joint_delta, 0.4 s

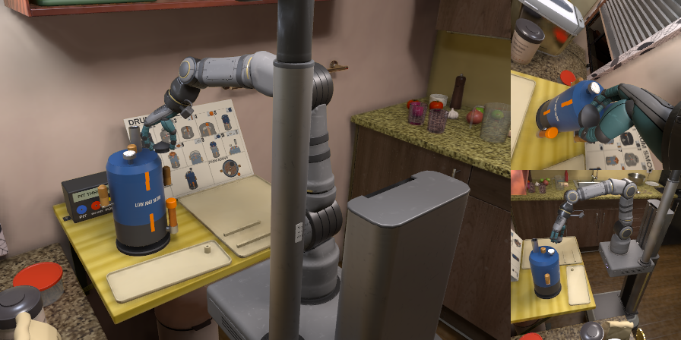R joints -6 0 4 100 22 49 -51, 477 134 311, 10 -10 -99, 66 76 -1, 39, tips 13 12 104, 20 63 105, 6 64 105. Torso joints 595. Base. Camera -489 519 718, 74 -52 -43, -57 -82 0

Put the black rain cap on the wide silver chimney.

R473686500161416622627485t500514498i499494499m500492498 B500500500
